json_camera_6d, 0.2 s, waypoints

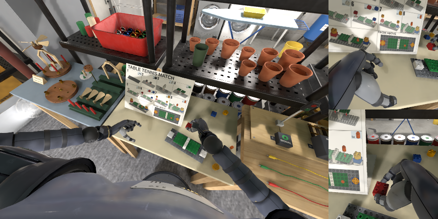R 148 94 689, -49 17 85, 56 -69 46, 14, tips 16 27 124, 15 67 125, 7 44 63, -10 41 57, -22 41 52. L -156 128 662, 72 53 44, -25 80 -55, 52, tips 15 -1 124, 15 -93 125, 6 -44 74, -10 -40 66, -22 -39 59. Camera 1455, 0 -56 -83
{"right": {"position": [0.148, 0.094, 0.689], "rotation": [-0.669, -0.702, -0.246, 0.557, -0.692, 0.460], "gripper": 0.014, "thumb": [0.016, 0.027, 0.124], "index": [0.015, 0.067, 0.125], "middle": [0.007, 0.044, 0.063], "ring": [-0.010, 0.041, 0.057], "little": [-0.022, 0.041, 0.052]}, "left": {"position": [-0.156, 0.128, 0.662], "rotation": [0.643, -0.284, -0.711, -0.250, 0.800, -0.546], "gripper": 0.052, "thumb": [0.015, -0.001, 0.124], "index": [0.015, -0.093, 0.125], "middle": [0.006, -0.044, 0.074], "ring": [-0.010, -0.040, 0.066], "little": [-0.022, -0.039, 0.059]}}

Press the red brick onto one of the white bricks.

{"right": {"position": [0.100, 0.106, 0.671], "rotation": [-0.671, -0.697, -0.251, 0.542, -0.693, 0.476], "gripper": 0.000, "thumb": [0.019, 0.059, 0.111], "index": [0.021, 0.035, 0.112], "middle": [0.007, 0.045, 0.063], "ring": [-0.010, 0.042, 0.056], "little": [-0.021, 0.041, 0.051]}, "left": {"position": [-0.156, 0.128, 0.663], "rotation": [0.643, -0.285, -0.711, -0.250, 0.799, -0.546], "gripper": 0.052, "thumb": [0.016, -0.001, 0.124], "index": [0.015, -0.092, 0.125], "middle": [0.006, -0.044, 0.074], "ring": [-0.010, -0.040, 0.066], "little": [-0.021, -0.039, 0.059]}}
